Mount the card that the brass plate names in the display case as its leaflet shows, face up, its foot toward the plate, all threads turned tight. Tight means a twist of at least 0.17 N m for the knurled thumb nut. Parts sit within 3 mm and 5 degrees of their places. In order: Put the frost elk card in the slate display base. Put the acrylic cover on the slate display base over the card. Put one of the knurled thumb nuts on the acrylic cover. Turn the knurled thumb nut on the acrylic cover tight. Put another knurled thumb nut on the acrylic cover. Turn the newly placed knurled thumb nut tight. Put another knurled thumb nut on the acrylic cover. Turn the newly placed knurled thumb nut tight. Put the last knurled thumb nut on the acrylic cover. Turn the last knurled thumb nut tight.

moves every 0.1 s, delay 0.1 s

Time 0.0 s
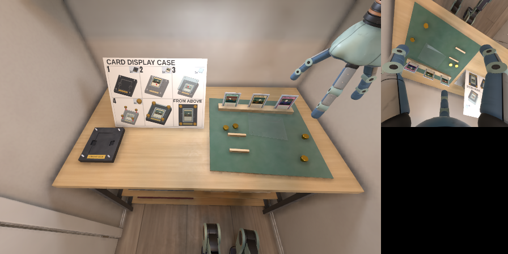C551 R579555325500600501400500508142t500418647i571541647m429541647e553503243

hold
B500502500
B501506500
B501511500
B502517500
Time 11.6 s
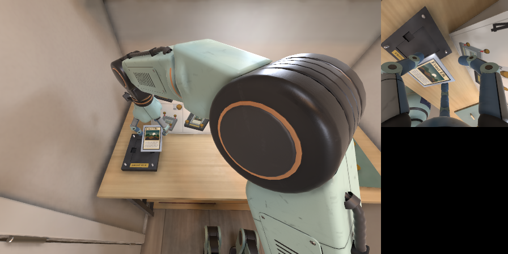C551 R460610340501600507589496546077t500447647i534520646m460524646e518524276

R481518497
R492510499500500501500
hold
hold
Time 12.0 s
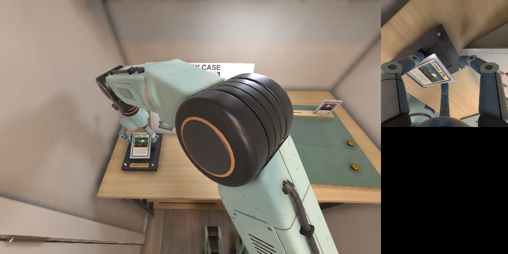C551 R450618339501600506589496546077t500447647i534520646m460524646e510530278

R500500500
hold
R499504500
R499509500499500501500
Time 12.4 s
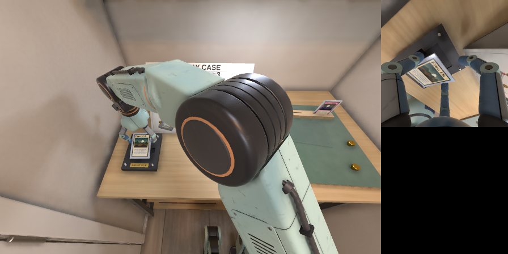C551 R450618339500600506589497546077t500447647i534520646m460524646e511530278

R499513500
R499514500500500501500
R499512500
R499509500500500501500
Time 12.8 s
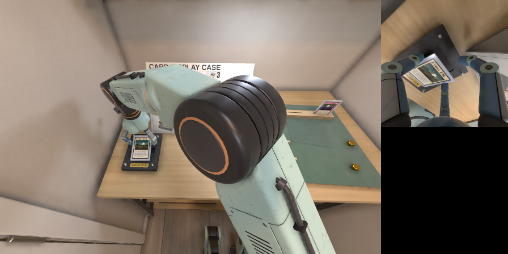C551 R450623338499600505589498546077t500447647i534520646m460524646e510531279

R500507500
R500506500
R500504500
hold
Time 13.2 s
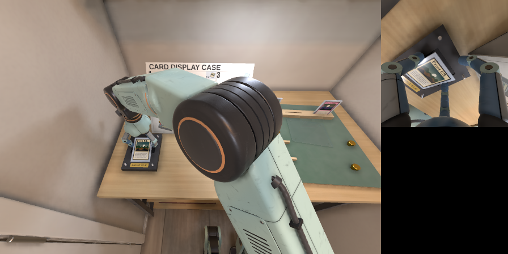C551 R450627339498600505589499546077t500447647i534520646m460524646e509532280

hold
Rt500505500m503494500
R500499500t500502500m501498500
Rt500499500i501500500m499500500
R500499500t500497500i503502500m498501500
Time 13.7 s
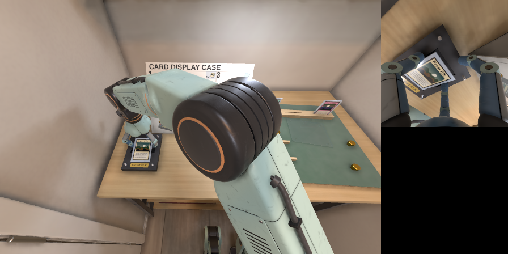C551 R450627339498600505589499546078t500447647i534520646m459525647e509532280

R500498500t500495500i505503500m496502500
Rt500489500i517510501m489506500
R500497500t500492500m490505500
R500494500t500499500m493503500
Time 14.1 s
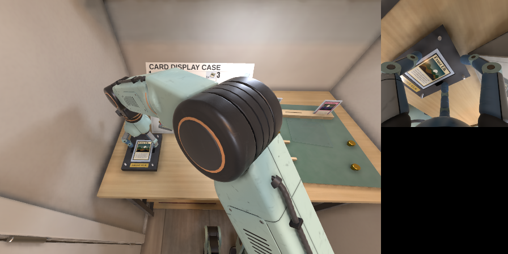C551 R450626339498600505589499546090t500440647i540523646m455527647e509532280

R500486500
R500480500
R500482500
R500489500
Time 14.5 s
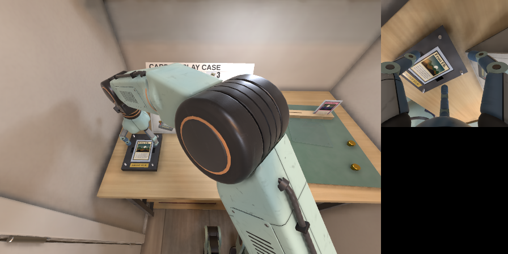C551 R450621339498600505589499546104t500439647i551530647m448530647e510530279

R500495500
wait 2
R500500500
hold
Rt500492499i507504499m493504499
Rt500476496i522513496m478512496
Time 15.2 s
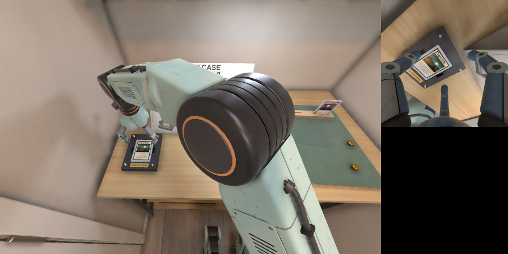C551 R450618339498600505589499546104t500439647i552530647m448530647e511530278

Rt500461488i535521488m465520488
Rt500462482i536521483m464520483
Rt500475485i524514485m476514485
Rt500489491
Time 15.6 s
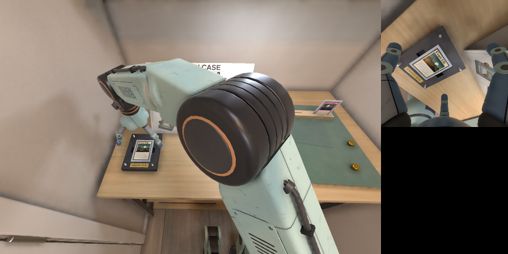C551 R450618339498600505589499546142t500403637i584549638m416548638e511530278

Rt500495495i504502496
Rt500499497
R500500499t500505504i495497504m506497504
R498498492500501500500t500501500i499499501m501500501
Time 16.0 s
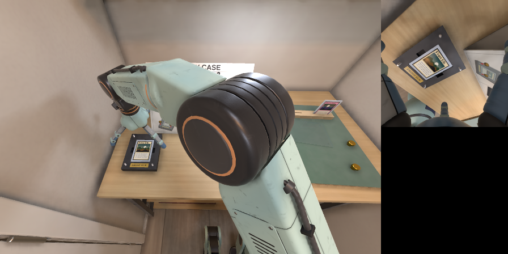C551 R450618339498600505589499546142t500392628i595555629m405555629e511530278

R498495483500502500500t500503502i496497504m504498503
R501492469500503500500t500506505i496498502m503498502
R508490460500504500500t500505504i496498502m508495505
R529492470499505500500t500504504i497498501m503498501
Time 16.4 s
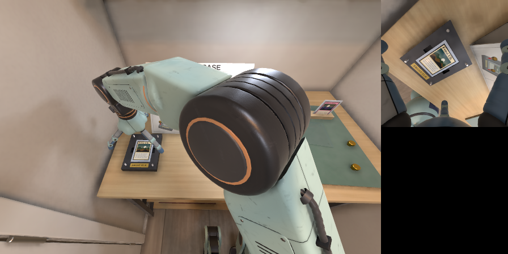C551 R449616331499600505590499543142t500396631i591552633m409553633e513525274

R550495486499506500500t500504503i496498503m503498501
R560498496499506500500t500502501i497498502
R560499498498505500500t500504502i494496504m505497503
R560499499498505499500t500501501i499499501m502499502
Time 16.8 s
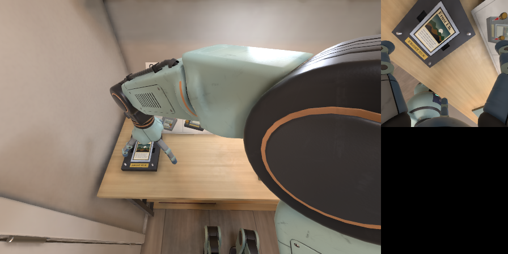C551 R468614322498600505593500536142t500401635i586550635m414549635e526514266

R560499500499506499500t500503502i496498502m504497503
R560499501499506499500m503498502
R561499502499506499500t500499500i501501499m498501499
R560499504499505499500
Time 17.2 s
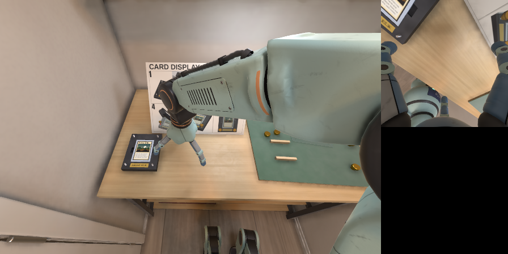C551 R495613322498600504596500528142t500404637i582547637m418547638e540508259

R560499505499505499500
R560499506500506499500
R560499507500506499500
R560500508499506499500
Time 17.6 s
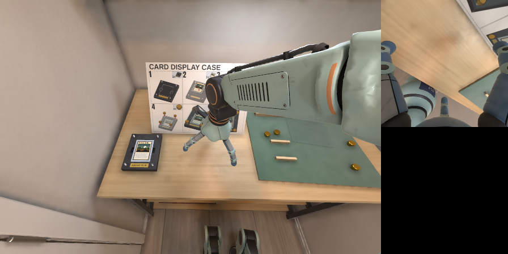C551 R521613324498600503598501519142t500402636i584549636m415549636e548505253

R560500510499505499500
R560500511500505499500
R559500511500506499500
R560500513499506499500
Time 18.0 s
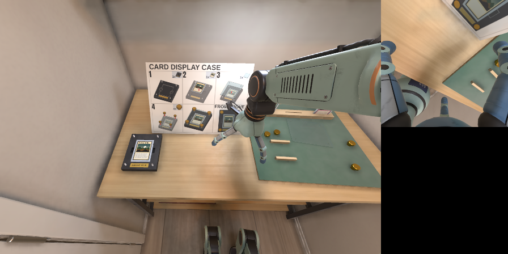C551 R547613328498600503599501511142t500402636i585549636m415549636e552505252

R558500515499505498500
R559501515499505498500
R558501516500506499500
R559501518500506499500
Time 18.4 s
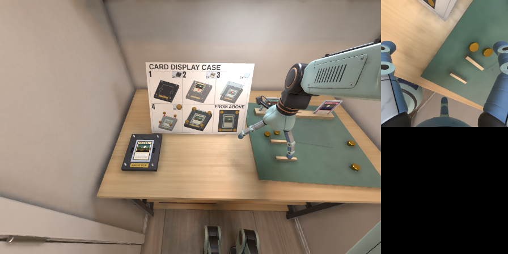C551 R573613334499600501600501503142t500402636i585549636m415549636e556508259

R559501519500505499500
R558501520500505499500
R558502521500506499500
R557502522500506499500
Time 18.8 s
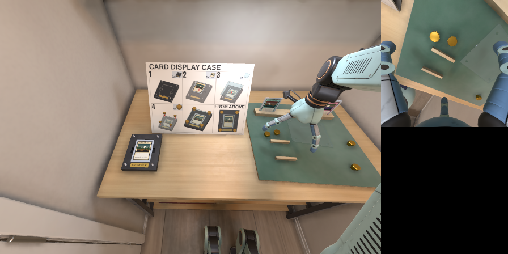C551 R598613342499600501600501494142t500402636i585549636m415549636e566514270

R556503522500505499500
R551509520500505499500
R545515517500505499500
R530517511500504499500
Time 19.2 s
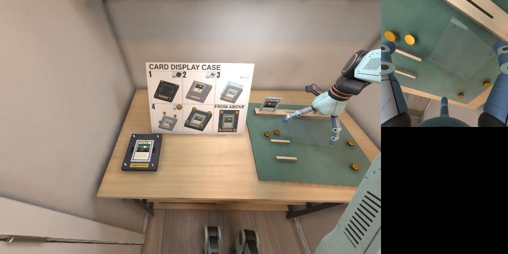C551 R622615351499600500599501486142t500402636i585549636m415549636e578526281

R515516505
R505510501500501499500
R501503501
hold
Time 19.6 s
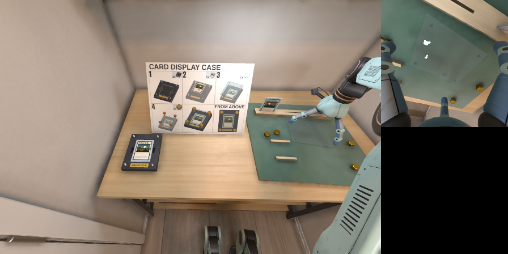C551 R631621353500600500598500482142t500402636i585549636m415549636e584533285

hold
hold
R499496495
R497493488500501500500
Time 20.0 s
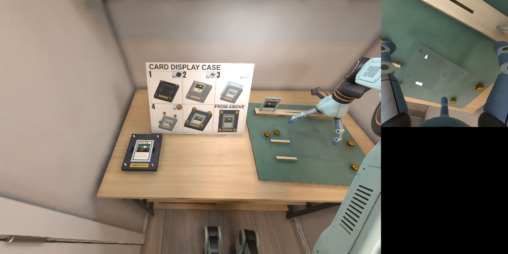C551 R631621354500600500598500481142t500402636i585549636m415549636e584533285

R494495475500503500500
R491500466500503500500
R492503470500502500500
R495505480500502500500
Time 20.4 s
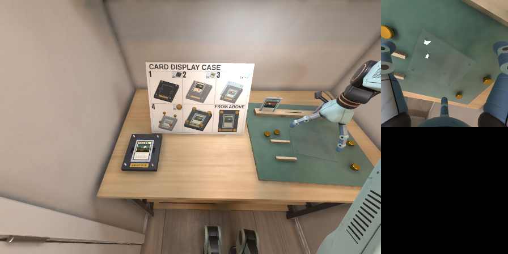C551 R628620344500600500598500478142t500402636i585549636m415549636e581525279

R498504491
hold
hold
R500506500t500501501m501500501
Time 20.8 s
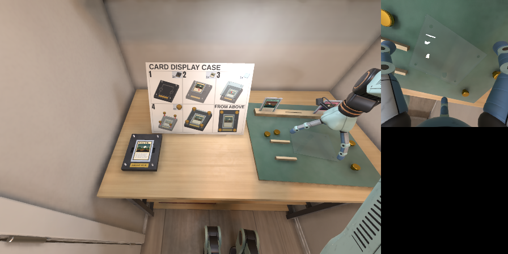C551 R627621339500600500597500477142t500402636i585549636m415549636e579522276

R501512500t500504502i497498502m505498503
R501519500t500502501i498499502m502499501
R500523500t500504502i497498502m504498502
R500520500t500499500i500500501m499500500
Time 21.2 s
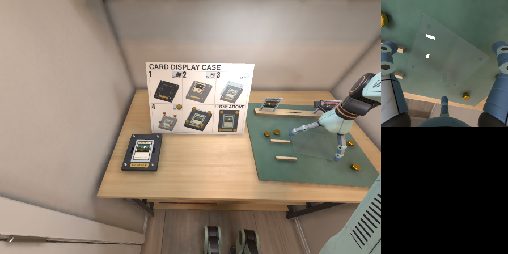C551 R628626339500600500597500477142t500405638i583548637m418548638e580524278

R500514500t500502501i498499501m502498502
R500507500500500500500t500503501i497498502m504497503
Rt500499500i501500500m499501500
Rm497502498
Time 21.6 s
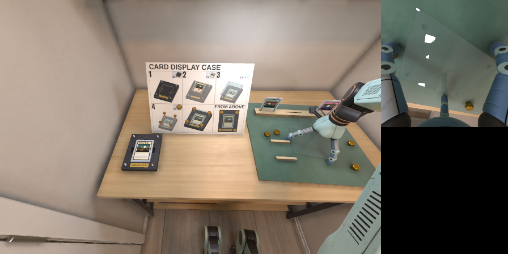C551 R627633339500600500597500477142t500407639i581547639m420546640e582526280

Rt500497499
Rt500506504i495498504m506497504
Rt500514508i489494508m511494508
Ri488494508
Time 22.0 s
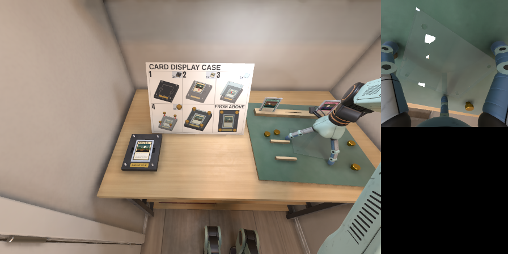C551 R628633339500600500597500477142t500405639i583547639m418547639e582526280

Rt500511505i488493506m510494505
Rt500509503i494496504m506496503
Rt500502500i495497502m502499501
Rt500498499m504498502
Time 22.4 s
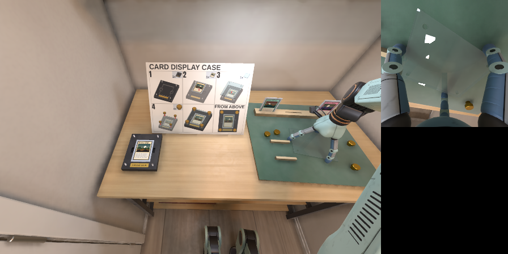C551 R628632339500600500597500477142t500415645i574543645m426543645e582526279

Rt500502501i490494504m510494504
Rt500508503i485492506m516491506
Rt500508503i485492506
R499501500t500510503i483491506m517491506
R500494500
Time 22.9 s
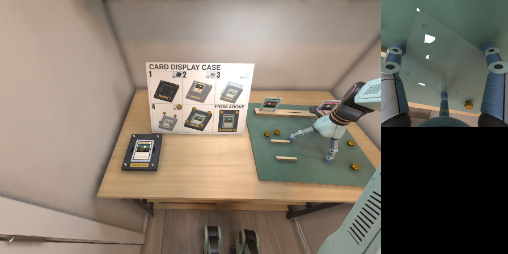C551 R628632339501600500597500477142t500415644i573542645m427541645e582526279

R499484500t500509503
R495466499500494500500m516492506
R487454498500488500500
R468465494500485500500
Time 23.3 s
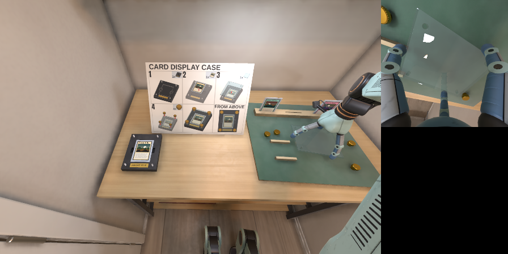C551 R626622338500600500599500483142t500415644i573541646m428541646e579523277

R449485490499485501500
R440494489499484501500
R440497490500484500500
R440499490500484501500
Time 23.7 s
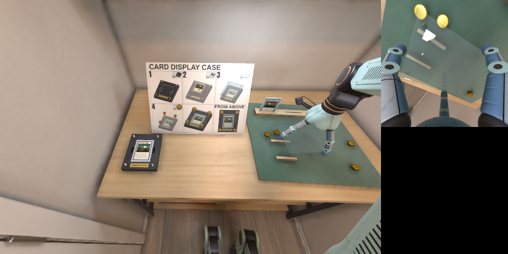C551 R604615334501600500600499507142t500415645i573541646m428541646e568513268

R438499491500483501500
R439499492500483501500
R439499492499484501500
R438499493499484501500i483493506m516493505
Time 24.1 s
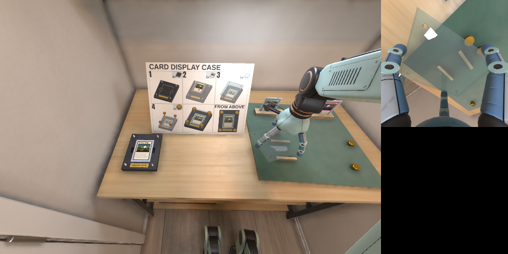C551 R577614330501600500595499532142t500415645i573541646m428541646e558508259

R437499494500483501500
R437499494500483501500
R439499495500484501500
R438500496500484502500
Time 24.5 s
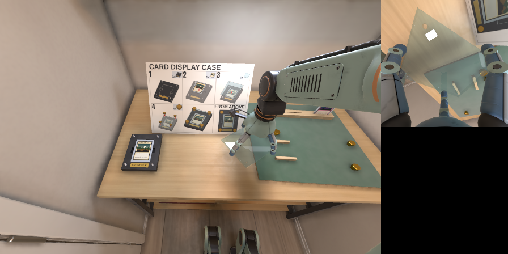C551 R550614327501600500584499555142t500415645i573541646m428541646e552506254

R438500497499484502500
R438500498499484501500
R438500498500483501500
R437500499500483501500
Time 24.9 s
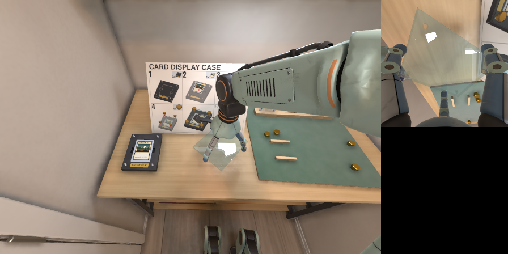C551 R522614325501600500567499574142t500415645i573541646m428541646e548506255

R437501500500484501500
R437501501500484502500
R437501502500483502500
R438501502500484501500
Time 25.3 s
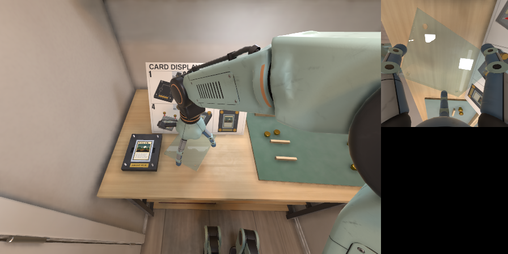C551 R495614325500600500546500589142t500415645i573541646m428541646e539509262

R437502503500484501500
R437502504500484501500t500510504i484494505m516494505
R438503504500483501500
R442509504500484501500
